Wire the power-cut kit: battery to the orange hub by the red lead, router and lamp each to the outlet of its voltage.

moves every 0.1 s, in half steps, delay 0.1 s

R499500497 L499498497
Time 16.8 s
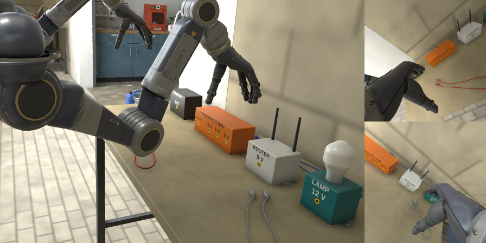C519 R532555465500600500590500543096t515488623i521606624m504606625r487607622l472604602e478571438 L459537558500600500410500457096t515512623i521394624m504394625r487393622l472396602e376535554

Rm500498500
Ri498500500m500481499r500489501l500498501
Ri496500500m500456485r500458494l502476507
Ri495500500m502446462r502437467l506446496
Rm502461457r503451448l507440468
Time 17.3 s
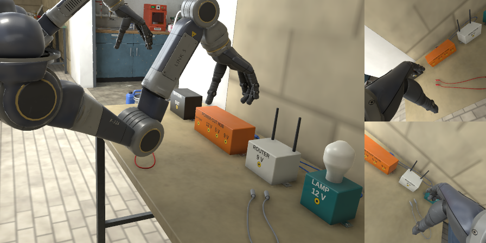C519 R532555465500600500590500543085t515488623i518605624m504570616r487575619l473587608e478571438 L459537558500600500410500457096t515512623i521394624m504394625r487393622l472396602e376535554

Ri498500500m502484471r502479458l505464455
Rl501490466
Rm500499494l500501485
Rm500500495r500500498
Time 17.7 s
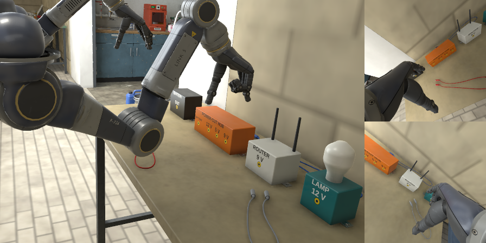C519 R532555465500600500590500543072t515488623i515605624m506544579r490539570l479538564e478571438 L459537558500600500410500457096t515512623i521394624m504394625r487393622l472396602e376535554

Rr500500498l500501497 B500502500
Rr500500498 B500507500
Rr500500498 B500514500
B501522500
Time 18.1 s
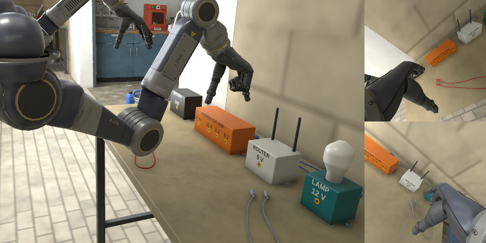C519 R532555466500600500590500543072t515488623i515606624m506544574r490539568l478539560e477571439 L459537559500600500410500457096t515512623i521394624m504394625r487393622l472396602e375535555

Rr500501499l501500500 B501529500
Rr500501499 B501535500
B501540500
B501545500
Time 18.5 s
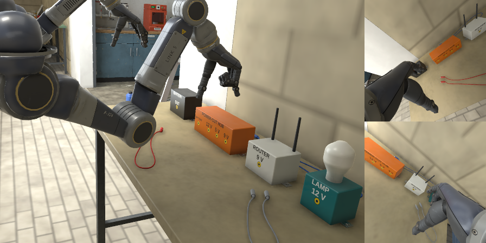C519 R527555477500600500590500543072t515488623i515606624m506544574r490540567l479539560e472571451 L454537570500600500410500457096t515512623i521394624m504394625r487393622l472396602e370535566

B501549500
B501553500
B501556500
B501559500
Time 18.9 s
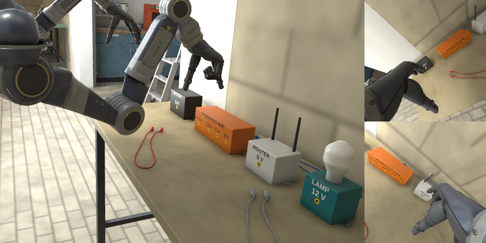C519 R518555497500600500590500543072t515488623i515606624m506544574r490540567l479539560e464571470 L445537590500600500410500457096t515512623i521394624m504394625r487393622l472396602e361535586

R497498498 L497500498 B501561500
B501562500
B501561499
B501560499
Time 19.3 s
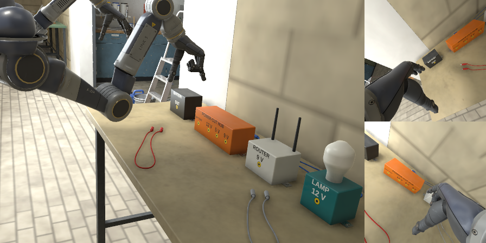C519 R507555522500600500590500543072t515488623i515606624m506544574r490540567l479539560e452571495 L434537615500600500410500457096t515512623i521394624m504394625r487393622l472396602e350535610

B502558500
B502556500
B501552500
B501548500
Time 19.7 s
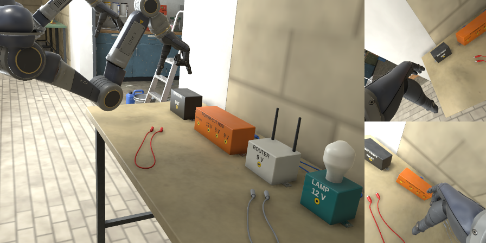C519 R495555548500600500590500543072t515488623i515606624m506544574r490540567l479539560e442571519 L422537641500600500410500457096t515512623i521394624m504394625r487393622l472396602e340535634

B501544500
B501539500
B500532500
B500526500
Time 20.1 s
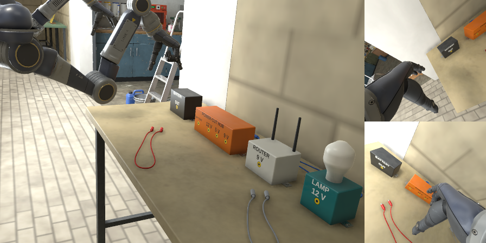C519 R487555566500600500590500543072t515488623i515606624m506544574r490540567l479539560e434571537 L414537659500600500410500457096t515512623i521394624m504394625r487393622l472396602e332535652

B500519500
B501512500
B500506500
hold
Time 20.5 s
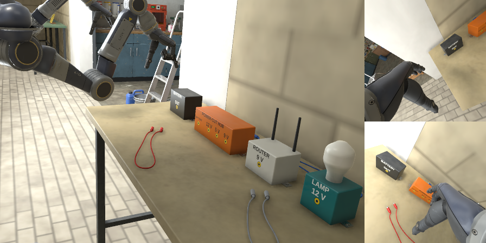C519 R484555572500600500590500543072t515488623i515606624m506544574r490540567l479539560e430571545 L411537665500600500410500457096t515512623i521394624m504394625r487393622l472396602e328535660

hold
hold
hold
hold
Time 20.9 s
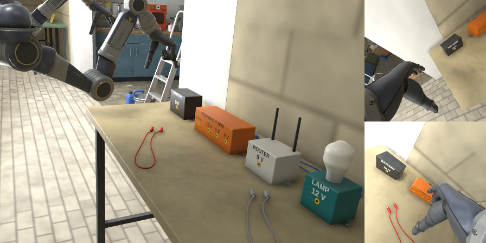C519 R484555572500600500590500543072t515488623i515606624m506544574r490540567l479539560e430571545 L411537665500600500410500457096t515512623i521394624m504394625r487393622l472396602e328535661

R494522499506508501500t500506502i500494502 L485522486496498495500
R490548497513516505500t500512502i500489502 L468548472493498489500
R485574498521522508500t500511501i500488501 L452574460490496482500
R482592499525526508500t500510499i500489497 L443590452486496477500e423628449
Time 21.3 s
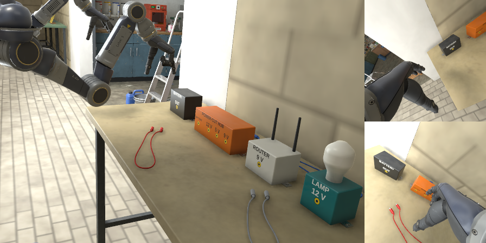C519 R483562573497600507594500535058t515497625i515596626m506544574r490540567l479539560e427576544 L407545661506600496410503456096t515512623i521394624m504394625r487393622l472396602e323542660

R483600497526528507500t500508495i500490491 L439598450485496475500e424642421
R483598497525526506500t500510489i501487483 L442596449486496477500e435644398
R486584496521522503500t501511484i501490486 L452578455490498482500e457620397
R489566498517516503500t501510487i501491492 L462562463493500489500
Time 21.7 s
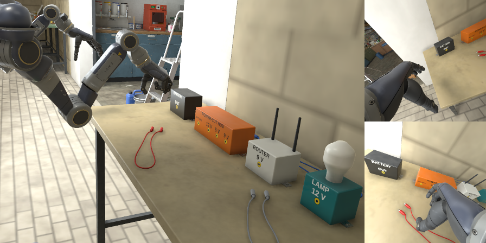C519 R479584574496596526599500516036t516510617i516579612m506544574r490540567l479539560e413593537 L395566650524596486413514452096t515512623i521394624m504394625r487393622l472396602e307573643

R493560500513514501500t501512492i501491498 L466556468493500491500
R492568502513516501500t500510497i501488499 L468554472495500492500e542602399
R490584505518518501500t501511499i501489500 L465554472497500493500e591614391
R490590508519518500500i501495500 L466554470496500495500e604594392
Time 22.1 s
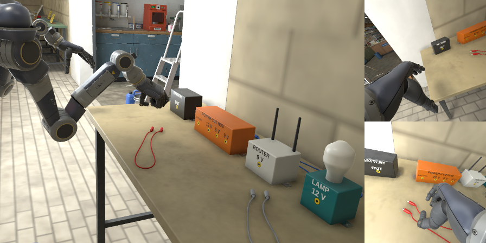C519 R478596574498593536600500505019t517522607i517568608m506544574r490540567l479539560e403603527 L388577645531594483415519451096t515512623i521394624m504394625r487393622l472396602e308595621

R493580508512512500500i500497500 L472548474496500495500e590562409
R495562509507506500500t500501500 L479536480e565534434
R498542508t500501498i501492497m500500498r500500498l500500499 L487518490
R499526506t500501500i500499500m500500501r500500499l500499500
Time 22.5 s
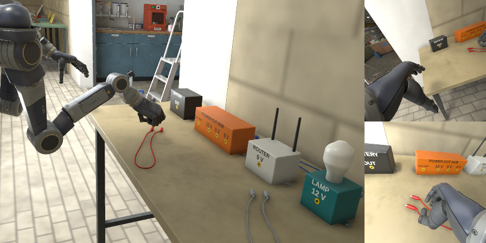C519 R476615577502589546600500496008t518530606i518562608m506544574r490540567l479539560e394609515 L382587639535592481416521450096t515512623i521394624m504394625r487393622l472396602e327610600

R499510502t500504499i500497499m501500500 L498500499
Rt500500501i500503501m500500501l500500501
Rt500501501
Rt500500501i500502501
